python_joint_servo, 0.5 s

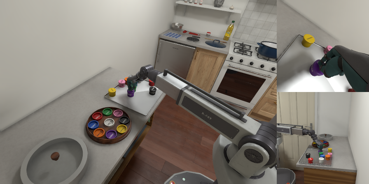R joints 40 92 143 0 -54 -1, 622 -459 921, 1 -1 -100, 77 -63 1, 0, tips 16 47 119, 25 55 121, 5 47 120, -8 30 70, -17 31 62. Torso joints 601. Camera 508 419 1565, 5 -80 -60, -99 -13 9
arm.servo_j([0.698, 1.599, 0.143, 0.009, -0.944, -0.016])
arm.gripper.move(0.000)
arm.move_thumb(0.016, 0.047, 0.119)
arm.move_index(0.025, 0.055, 0.121)
arm.move_middle(0.005, 0.047, 0.120)
arm.move_ring(-0.008, 0.030, 0.070)
arm.move_little(-0.017, 0.031, 0.062)
torso.move(0.601)

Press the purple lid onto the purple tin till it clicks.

arm.servo_j([0.697, 1.611, 0.144, 0.005, -0.968, -0.014])
arm.move_thumb(0.017, 0.059, 0.114)
arm.move_index(0.022, 0.046, 0.118)
arm.move_middle(0.005, 0.043, 0.118)
arm.move_ring(-0.008, 0.030, 0.064)
arm.move_little(-0.016, 0.031, 0.058)
torso.move(0.600)
